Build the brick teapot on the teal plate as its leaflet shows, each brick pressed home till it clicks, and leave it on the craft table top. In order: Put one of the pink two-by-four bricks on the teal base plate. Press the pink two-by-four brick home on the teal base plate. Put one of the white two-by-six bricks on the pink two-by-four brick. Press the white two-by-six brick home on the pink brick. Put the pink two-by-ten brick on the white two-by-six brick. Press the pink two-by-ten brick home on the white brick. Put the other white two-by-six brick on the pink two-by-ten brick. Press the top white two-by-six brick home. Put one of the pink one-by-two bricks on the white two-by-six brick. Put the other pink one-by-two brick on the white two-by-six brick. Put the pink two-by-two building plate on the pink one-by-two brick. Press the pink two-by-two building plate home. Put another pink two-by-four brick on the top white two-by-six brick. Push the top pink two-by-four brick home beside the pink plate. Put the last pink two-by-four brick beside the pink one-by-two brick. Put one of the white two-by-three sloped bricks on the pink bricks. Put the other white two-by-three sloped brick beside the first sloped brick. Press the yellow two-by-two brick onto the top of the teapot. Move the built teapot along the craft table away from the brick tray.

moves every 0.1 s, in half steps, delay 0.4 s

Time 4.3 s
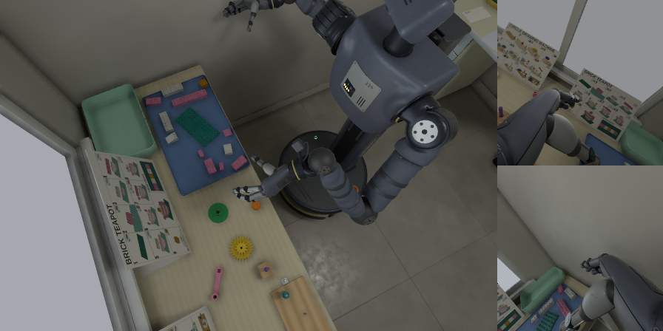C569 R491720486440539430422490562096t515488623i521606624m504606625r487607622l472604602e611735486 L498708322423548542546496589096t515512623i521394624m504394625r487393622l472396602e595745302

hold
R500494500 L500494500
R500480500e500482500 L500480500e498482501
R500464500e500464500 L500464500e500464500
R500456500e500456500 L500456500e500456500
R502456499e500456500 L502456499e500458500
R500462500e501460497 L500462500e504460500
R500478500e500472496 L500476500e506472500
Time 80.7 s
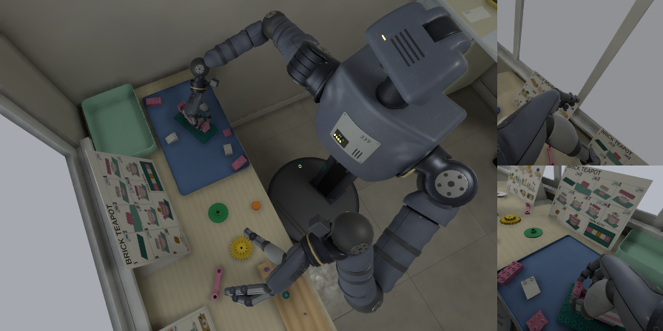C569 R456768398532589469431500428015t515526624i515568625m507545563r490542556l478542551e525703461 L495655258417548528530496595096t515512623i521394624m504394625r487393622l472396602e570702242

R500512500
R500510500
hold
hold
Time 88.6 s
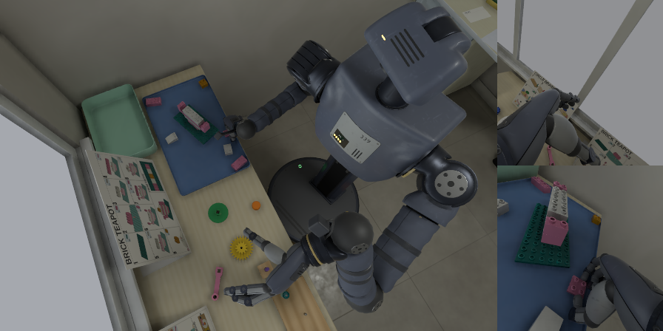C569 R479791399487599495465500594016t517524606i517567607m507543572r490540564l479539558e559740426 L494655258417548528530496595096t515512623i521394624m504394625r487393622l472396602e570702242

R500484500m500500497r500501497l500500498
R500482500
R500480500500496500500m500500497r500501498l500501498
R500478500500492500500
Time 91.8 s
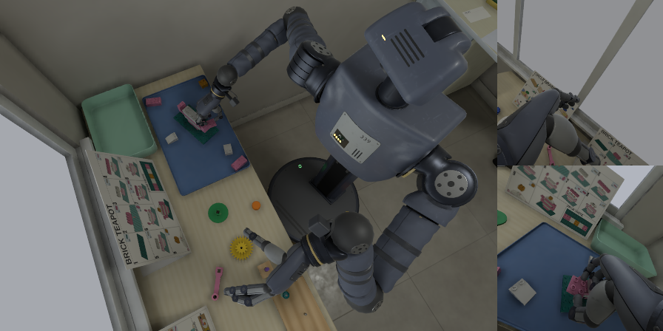C569 R462764398506599487410500456016t517525607i517567608m507545562r490542556l478542551e543701464 L494655258417548528530496595096t515512623i521394624m504394625r487393622l472396602e570702242

R489514500500478500500e482520487
R497516499500488500500e494520489
R500510500e500514494
hold
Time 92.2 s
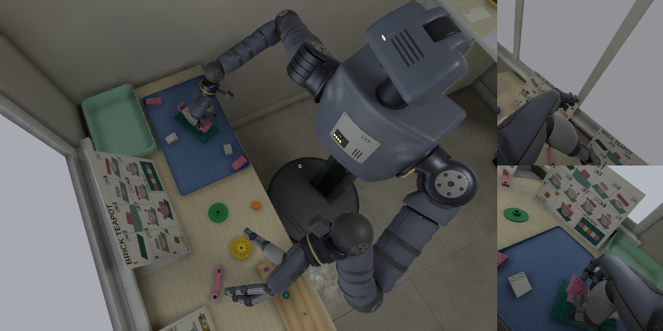C569 R457765397510599489425500434016t517525607i517567608m507545562r490542556l478542551e536703463 L495655258417548528530496595096t515512623i521394624m504394625r487393622l472396602e570702242

R502500499500500500500
hold
hold
hold
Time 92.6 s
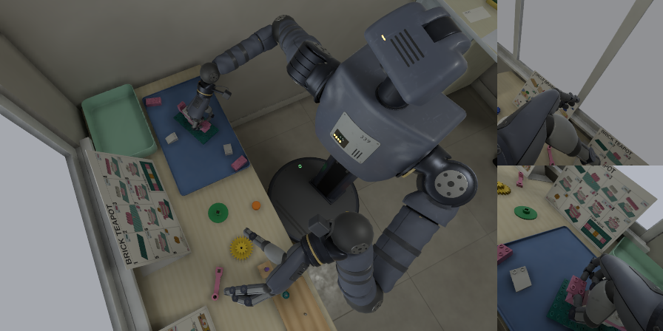C569 R456767397510599490431500428016t517525607i517567608m507545562r490542556l478542551e533707460 L495655258417548528530496595096t515512623i521394624m504394625r487393622l472396602e570702242

R501500502496498495500
R499500503491498493500
R499502503
R501506502
R502506499
R500504500
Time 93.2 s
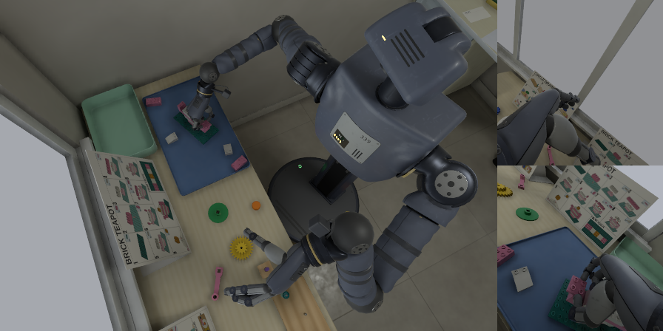C569 R456767397513598488431500427016t517525607i517567608m507545562r490542556l478542551e533707460 L495655258417548528530496595096t515512623i521394624m504394625r487393622l472396602e570702242

hold
R498502501
R499502498
hold
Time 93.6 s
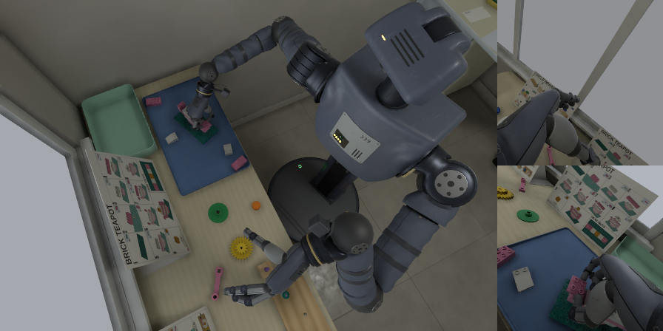C569 R456768397514598486431499427016t517525607i517567608m507545562r490542556l478542551e533708460 L494655258417548528530496595096t515512623i521394624m504394625r487393622l472396602e570702242

R501500497
R502500499
R503500501
hold
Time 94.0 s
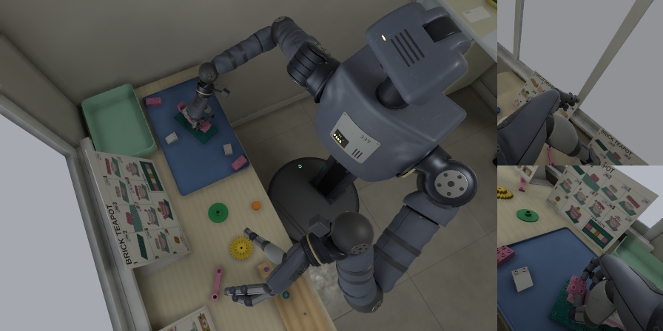C569 R456769397514598486431499427016t517525607i517567608m507545562r490542556l478542551e533708460 L495655258417548528530496595096t515512623i521394624m504394625r487393622l472396602e570702242

R501500502
R498502501
R498506501
R500510500
R500510500
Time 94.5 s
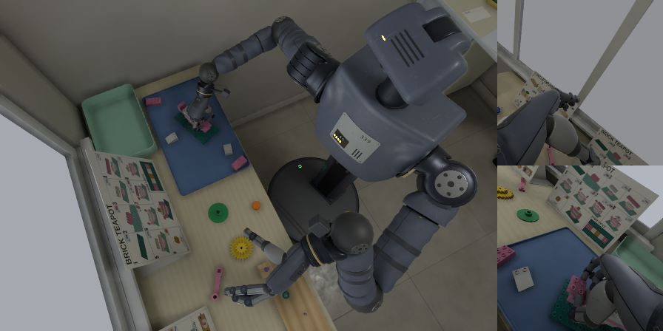C569 R456769397514598486431499427016t517525607i517567608m507545562r490542556l478542551e533708460 L495655258417548528530496595096t515512623i521394624m504394625r487393622l472396602e570702242

R500510500
hold
hold
hold
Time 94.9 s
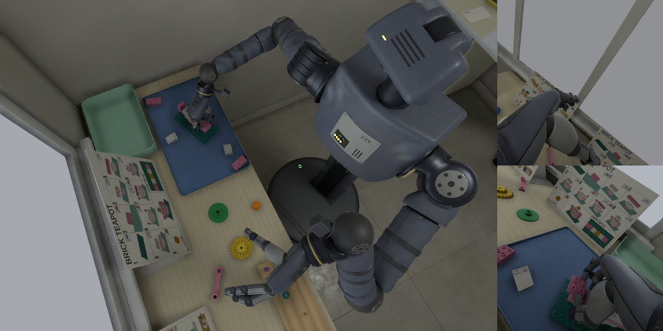C569 R456769397514598486431499427016t517525606i517567608m507545562r490542556l478542551e533708460 L495655258417548528530496595096t515512623i521394624m504394625r487393622l472396602e570702242

R500502500t500503499i501496499
R500498500t499500500i500499500
R500498500t500498500i500501500
R500496500t500497500i500503500
R500486500t500496501i500504500
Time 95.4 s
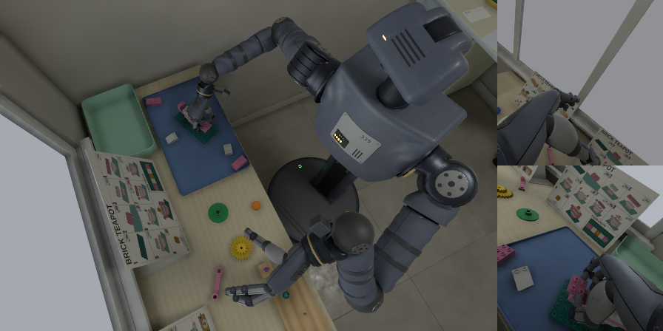C569 R456770397514598486431499427016t517525606i517567607m507545562r490542556l478542551e533708460 L495655258417548528530496595096t515512623i521394624m504394625r487393622l472396602e570702242

R499476498503500501500t499495500i499506500m500499503r500499502l500499501
R492478490i499505500m500499506r500497503l501498505
R485488482503500503500r500499506l500499504
R481498477m500500506r500499504l501498504
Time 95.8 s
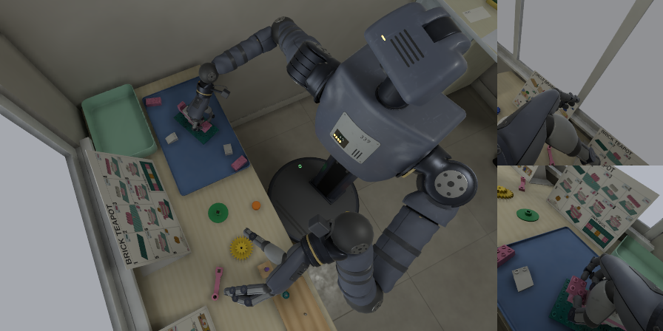C569 R456769397514598486431499427019t517523607i517569608m507545562r490542556l478542551e533708460 L494655258417548528530496595096t515512623i521394624m504394625r487393622l472396602e570702242

R481504477503500503500m500500506r500500503l501499504
R487510488r500500502l501499504
R497512497m500500503r500500502
R503510501r500500502
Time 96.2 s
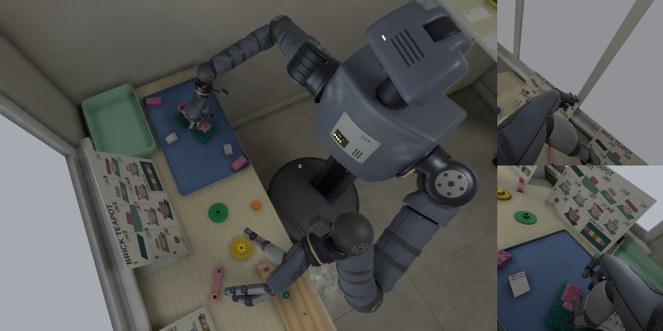C569 R454765395512599488431500427026t516518607i516575608m507544568r490540561l478540555e531707460 L495655258417548528530496595096t515512623i521394624m504394625r487393622l472396602e570702242

R503510501r500500502l500500501
R501512502r500500502
R501512502
hold
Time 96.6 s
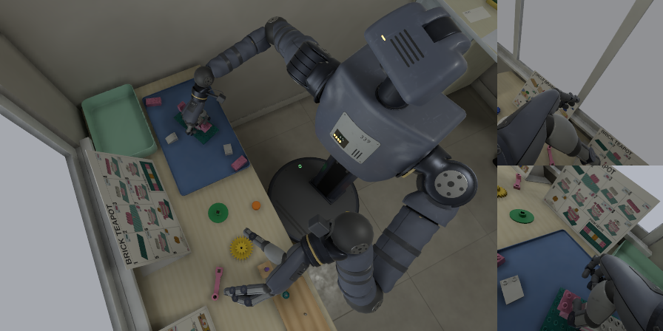C569 R452767392511599490431500427025t516519606i516575608m507544574r490540564l479539559e527707459 L495655258417548528530496595096t515512623i521394624m504394625r487393622l472396602e570702242

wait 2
R500502500
R502494499
R502480499
R502468499
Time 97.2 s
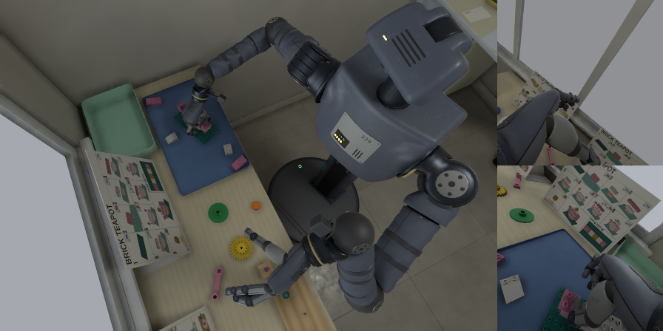C569 R452767393511599490431500427025t517520606i516575608m507544574r490540566l479539560e527708459 L495655258417548528530496595096t515512623i521394624m504394625r487393622l472396602e570702242

R502466499
R500472500
R498484501
hold
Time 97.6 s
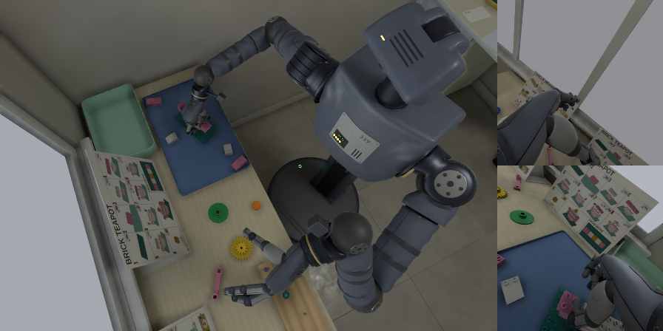C569 R452765392511599490431500427026t516519607i516575608m507544574r490540566l479539560e527707459 L494655258417548528530496595096t515512623i521394624m504394625r487393622l472396602e570702242

hold
hold
hold
Rt500499504i499503506
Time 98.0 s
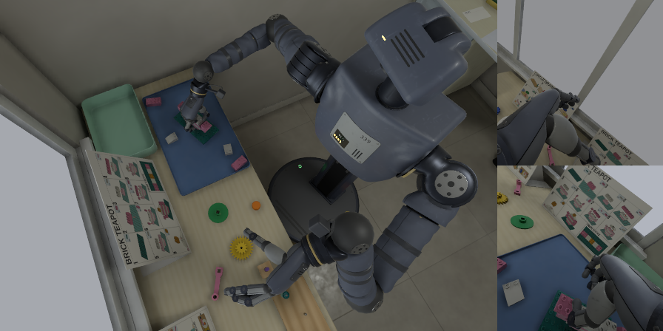C569 R452760392511599490431500427026t516519607i516575608m507544574r490540566l479539560e527706460 L494655258417548528530496595096t515512623i521394624m504394625r487393622l472396602e570702242

Rt501491512i498513514
Rt501480516i499524515
Rt499474511i500525508
Rt501479504i501515502
Rt500490501i501506500
Rt498496500
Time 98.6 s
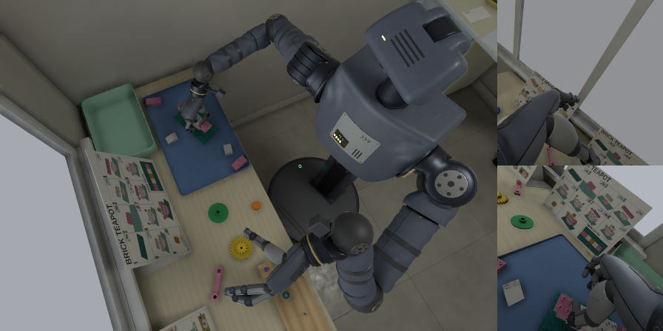C569 R452760392511599489431500427031t517516612i515580616m507544574r490540566l479539560e527706460 L494655258417548528530496595096t515512623i521394624m504394625r487393622l472396602e570702242

hold
Rt499499500
R502498499t500504501i500496501
R507488495497500499500t500512501i499488501
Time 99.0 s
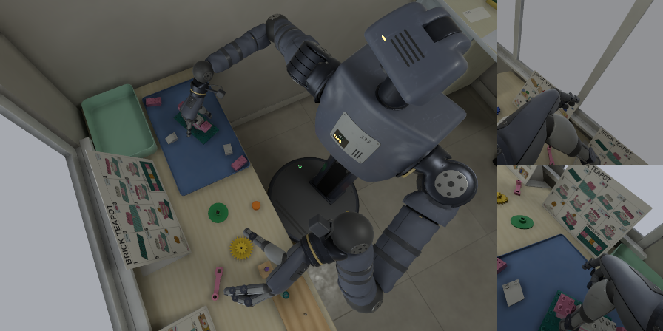C569 R452760392511599489431500427071t517489623i515606624m507544574r490540566l479539560e527706460 L495655258417548528530496595096t515512623i521394624m504394625r487393622l472396602e570702242

R515480490496500495500t500513501i500488501e504492505
R537494473493502492500t500503501i499500500e514498503
R556512455489502489500t500508501i500496501m500500498r500500498l500501498
R566528449489504487500t500501500i500501500m499500500r500500501l501500500
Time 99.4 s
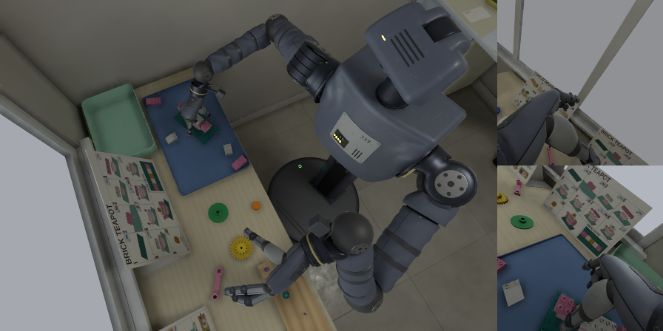C569 R452760392511599489431500427069t515489623i516602625m507544574r490540566l479539560e527705460 L494655258417548528530496595096t515512623i521394624m504394625r487393622l472396602e570702242

R569538446487504488500t500506500i501495500m500500499r500500499l500500499
R571542445487504488500t500507500i501493500m500500497r500501498l500500498
R570542448487504488500t500510500i500489500r500500497l501500497
R565538452488502490500t500509500m500500497r500500497l501501497
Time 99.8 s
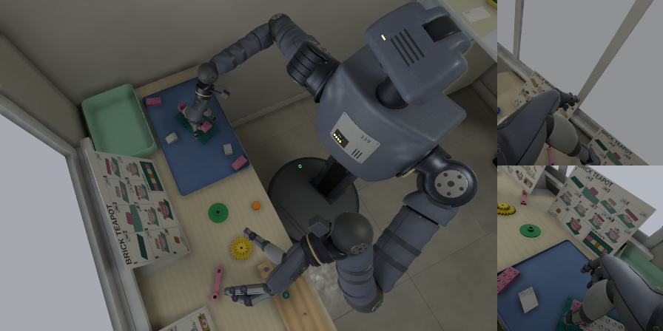C569 R460759386517597484431500428055t515500625i515594627m507544574r490540565l478539559e530706460 L494655258417548528530496595096t515512623i521394624m504394625r487393622l472396602e570702242

R557534457490502491500t500495499i500508499m500500504r500500503l500500503
R541526467493502492500t500491499i500509499r500500502l500500502
R525516480494502496500r500500502l500499502
R512506491r500500501l500500501
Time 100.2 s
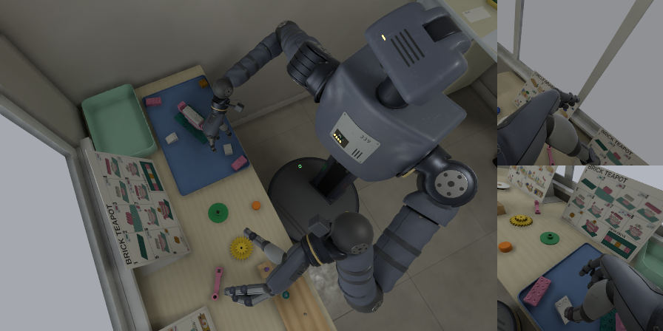C569 R476767374525593474428500430040t515509625i516585627m506544571r490540563l479539557e538712458 L494655258417548528530496595096t515512623i521394624m504394625r487393622l472396602e570702242

hold
hold
hold
R509508490
